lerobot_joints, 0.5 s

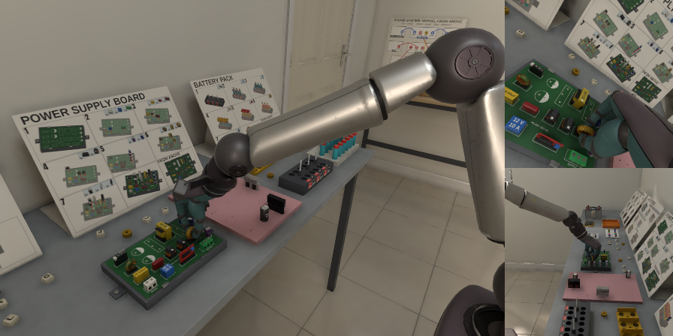R joints 1 33 30 89 -48 34 53, 623 195 827, -2 4 -100, 100 3 -1, 0, tips 15 36 124, 16 56 125, 7 45 63, -10 42 56, -22 42 51. Torso joints 483. Base. Camera 182 514 1251, 58 -68 -45, -76 -65 2
{"j1.pos": 1.2, "j2.pos": 32.7, "j3.pos": 30.3, "j4.pos": 88.6, "j5.pos": -47.5, "j6.pos": 34.2, "j7.pos": 52.6, "grip.pos": 0, "thumb_x.pos": 15.3, "thumb_y.pos": 35.8, "thumb_z.pos": 124.1, "index_x.pos": 16.0, "index_y.pos": 56.5, "index_z.pos": 125.4, "middle_x.pos": 6.6, "middle_y.pos": 44.8, "middle_z.pos": 63.3, "ring_x.pos": -10.4, "ring_y.pos": 42.2, "ring_z.pos": 55.9, "little_x.pos": -22.0, "little_y.pos": 41.8, "little_z.pos": 50.6, "t1.pos": 482.6, "forward.pos": 0.0, "left.pos": 0.0, "turn_left.pos": 0.0}

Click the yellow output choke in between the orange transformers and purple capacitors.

{"j1.pos": 1.9, "j2.pos": 32.4, "j3.pos": 31.0, "j4.pos": 88.7, "j5.pos": -46.6, "j6.pos": 34.4, "j7.pos": 51.8, "grip.pos": 0, "thumb_x.pos": 16.1, "thumb_y.pos": 48.9, "thumb_z.pos": 119.5, "index_x.pos": 17.9, "index_y.pos": 44.1, "index_z.pos": 120.8, "middle_x.pos": 6.6, "middle_y.pos": 44.7, "middle_z.pos": 63.1, "ring_x.pos": -10.6, "ring_y.pos": 42.4, "ring_z.pos": 55.8, "little_x.pos": -21.6, "little_y.pos": 41.8, "little_z.pos": 50.5, "t1.pos": 482.5, "forward.pos": 0.1, "left.pos": 0.1, "turn_left.pos": 0.0}
